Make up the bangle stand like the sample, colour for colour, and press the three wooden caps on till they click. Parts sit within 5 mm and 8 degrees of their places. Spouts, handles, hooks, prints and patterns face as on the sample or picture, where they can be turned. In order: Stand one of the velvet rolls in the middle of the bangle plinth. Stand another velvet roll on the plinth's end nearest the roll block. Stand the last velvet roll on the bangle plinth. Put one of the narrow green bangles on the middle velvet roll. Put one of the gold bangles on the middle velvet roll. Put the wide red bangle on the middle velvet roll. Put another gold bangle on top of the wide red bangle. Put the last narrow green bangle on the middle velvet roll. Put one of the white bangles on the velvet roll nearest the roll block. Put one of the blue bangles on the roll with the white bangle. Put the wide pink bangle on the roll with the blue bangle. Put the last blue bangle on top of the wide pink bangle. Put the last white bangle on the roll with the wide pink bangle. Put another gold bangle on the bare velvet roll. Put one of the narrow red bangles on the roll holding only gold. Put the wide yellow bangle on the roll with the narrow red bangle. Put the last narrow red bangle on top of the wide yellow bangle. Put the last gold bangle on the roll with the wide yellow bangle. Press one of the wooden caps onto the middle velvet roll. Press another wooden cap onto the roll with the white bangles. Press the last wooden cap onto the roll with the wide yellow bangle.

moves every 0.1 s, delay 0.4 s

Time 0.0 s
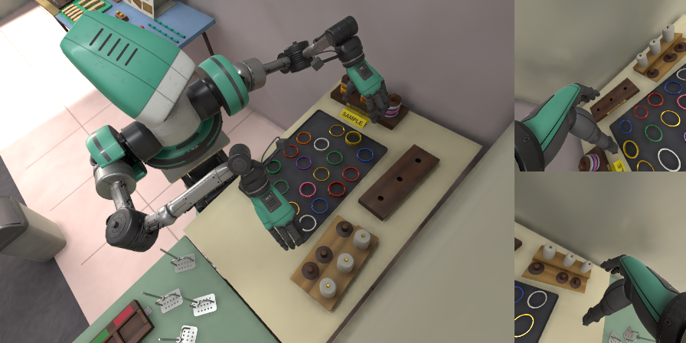C558 R483680317500600500559500419096t515488623i521606624m504606625r487607622l472604602e391657310 L542677401501600500441501580096t515512623i521394624m504394625r487393622l472396602e501685476

hold
R498495497500501500500
R495489491500502500500e494487499
R490479482500504500500e489481498
R485469474500506500500e487480498 L499499500
R482464470500507500500
R482463469500507500500
R484467472500507500500
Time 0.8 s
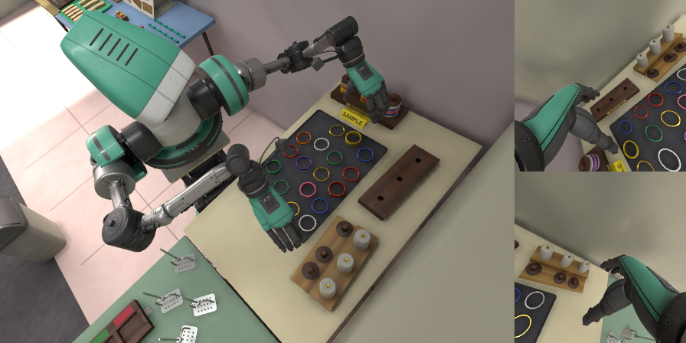C558 R481675313500600500557500418096t515488623i521606624m504606625r487607622l472604602e389653310 L542677401501600500441501580096t515512623i521394624m504394625r487393622l472396602e501685476

R487473477500506500500
R490481484500504500500
R494487490
R497493494499501500500
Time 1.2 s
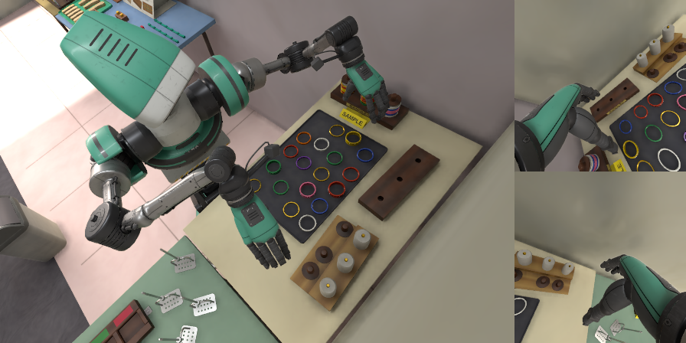C558 R474661301500600501548500412096t515488623i521606624m504606625r487607622l472604602e385646309 L542677401501600500441501580096t515512623i521394624m504394625r487393622l472396602e501685476

hold
hold
hold
hold
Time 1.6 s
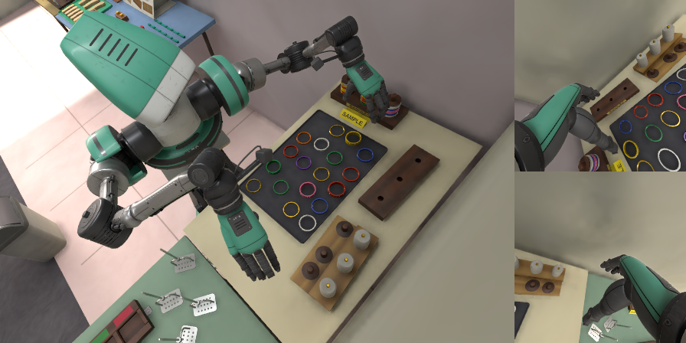C558 R472655295500600500544500410096t515488623i521606624m504606625r487607622l472604602e383643310 L542677401501600500441501580096t515512623i521394624m504394625r487393622l472396602e501685476

L500501499500499501500
L501504498499498502500
L502507496498498504500e501505495
L503510493498497506500e502508493
L504512491498495507500e502508492
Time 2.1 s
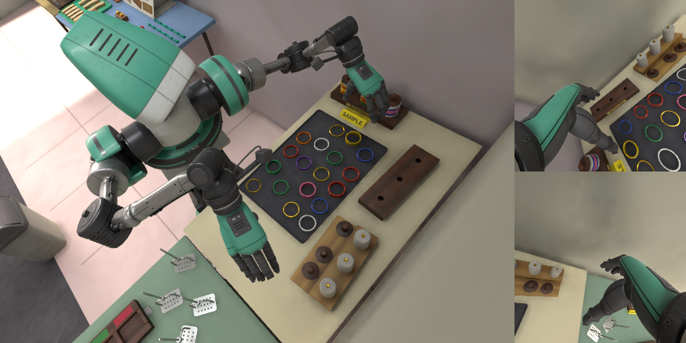C558 R472655295500600500544500410096t515488623i521606624m504606625r487607622l472604602e383643310 L542677401500600499440500580096t515512623i521394624m504394625r487393622l472396602e501685476

L504515488498494508500e502508491
L503516484498494509500e503509488
L501519481498494510500e504511485
L500520477498494511500e504512483
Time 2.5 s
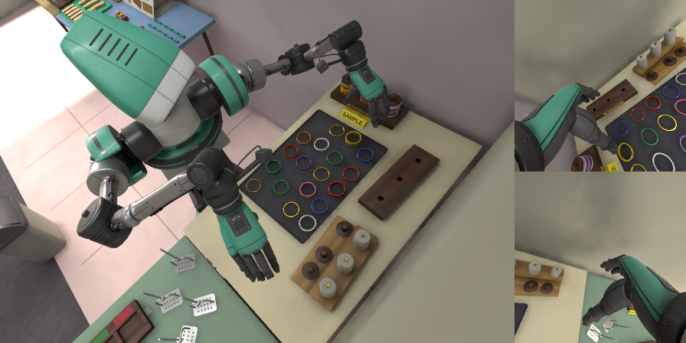C558 R472655295500600500544500410096t515488623i521606624m504606625r487607622l472604602e383643310 L543682397491600496436497577096t515512623i521394624m504394625r487393622l472396602e502688474

L499522472498493512500e505511480
L497521468498493512500e505510479
L495521464499494511500e506509475
L492520460501494510500e507507471
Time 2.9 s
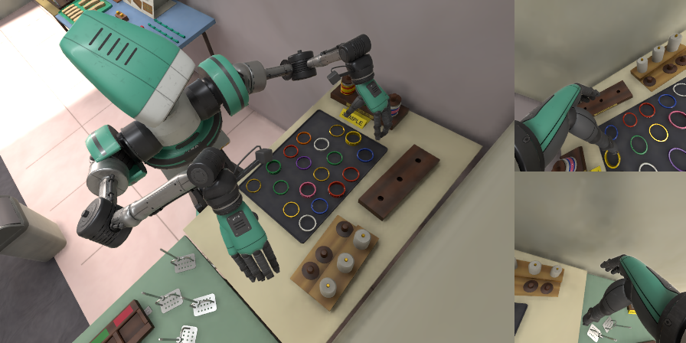C558 R472655295500600500544500410096t515488623i521606624m504606625r487607622l472604602e383643310 L543689390478597492431490572096t515512623i521394624m504394625r487393622l472396602e504692468

L489519457502494510500e507504469
L486517455503494509500e506501468
L484515454504494507500e506497467
L483513454505494504500e506494467
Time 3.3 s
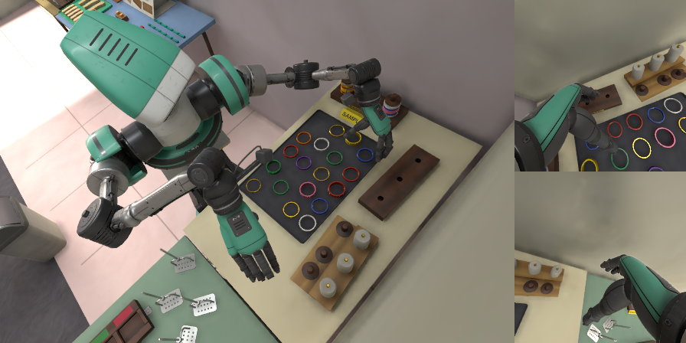C558 R472655295500600500544500410096t515488623i521606624m504606625r487607622l472604602e383643310 L541697374463592489428479566096t515512623i521394624m504394625r487393622l472396602e507695457

L482510455505494502500e506490467
L482507456506494500500e504488467
L483506459506494498500e504482467
L485504463506494496500e503480469
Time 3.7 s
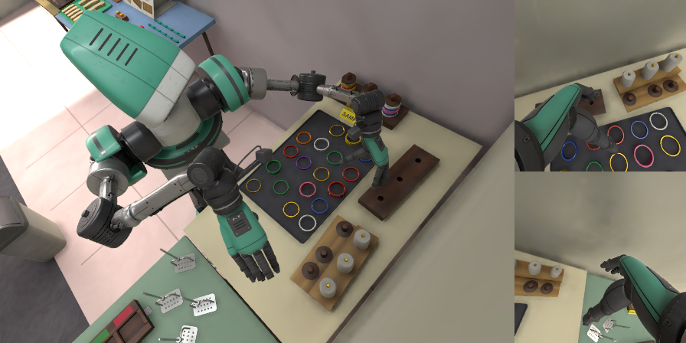C558 R472655295500600500544500410096t515488623i521606624m504606625r487607622l472604602e383643310 L535704355454588491425467558096t515512623i521394624m504394625r487393622l472396602e510694443

L489501467506493493500e502477471
L492498471506492491500e500477472
L496496475505491490500e499475475
L499495479505491489500e498475478
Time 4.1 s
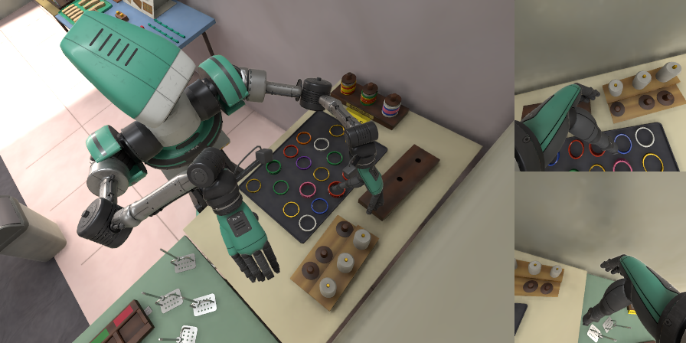C558 R472655295500600500544500410096t515488623i521606624m504606625r487607622l472604602e383643310 L528706337456590495420464548096t515512623i521394624m504394625r487393622l472396602e512687429

L503492482504492488500e497475481
L505490486503492488500e497475484
L508488489502492488500e496476487
L510488492501492488500e496479489
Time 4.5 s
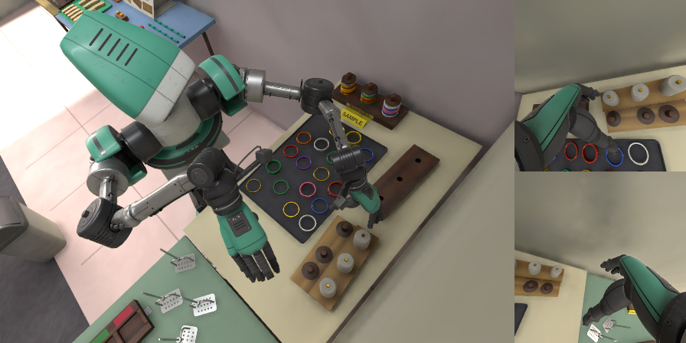C558 R472655295500600500544500410096t515488623i521606624m504606625r487607622l472604602e383643310 L527705326470595499411472535096t515512623i521394624m504394625r487393622l472396602e512677418

L510487493501493489500e496481492
L509489496500494491500e497484493
L508490497500495493500e497487495
L507491498500496494500e497489496
